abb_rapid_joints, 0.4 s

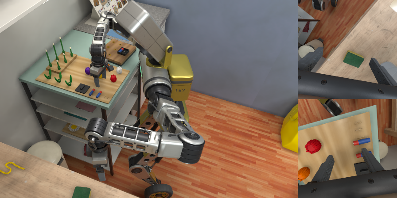R joints 96 47 -92 131 -85 90 -69, 319 -145 83, 0 0 -100, 47 88 0, 66. L joints 28 115 -14 115 116 -94 16, 291 431 209, 0 0 -100, 0 100 0, 110. Torso joints 388. Base. Camera 211 889 1056, -11 -67 -74, -99 11 5
T_ROB_R: MoveAbsJ [96.1,47.4,-91.8,130.6,-85.0,89.6,-69.1], vmax, fine, tool0;
T_ROB_R: g_MoveTo 65.8;
T_ROB_L: MoveAbsJ [27.8,115.0,-14.3,114.6,116.4,-94.3,16.5], vmax, fine, tool0;
T_ROB_L: g_MoveTo 110.0;
Set_torso [387.5];
Set_base [0.0,0.0,0.0];

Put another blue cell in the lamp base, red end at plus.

T_ROB_R: MoveAbsJ [94.7,38.4,-91.8,124.5,-86.4,88.6,-66.7], vmax, fine, tool0;
